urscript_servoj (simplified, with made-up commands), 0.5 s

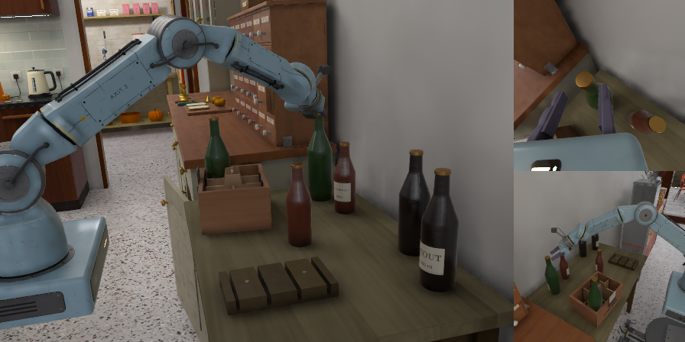R joints -12 51 11 66 60 25 87, 787 319 270, 58 64 -50, 74 -68 0, 50. Torso joints 505. Base. Camera 347 -888 467, 19 94 -27, 98 -21 -6
servoj([-0.2141, 0.8988, 0.1917, 1.1583, 1.0424, 0.4299, 1.5151])
rq_move(79)
set_torso([0.505])
set_base([0.000, 0.000, 0.0000])

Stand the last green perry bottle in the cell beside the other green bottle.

servoj([-0.2421, 0.9326, 0.1675, 1.1070, 1.0287, 0.4356, 1.5453])
rq_move(111)
